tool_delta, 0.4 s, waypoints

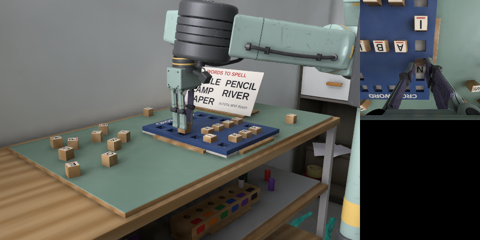R 11 266 961, 0 100 0, -69 0 -72, 25. Base. Camera 335, 0 27 96, 100 1 0

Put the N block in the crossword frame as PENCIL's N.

R500501505500500500491 B500500500
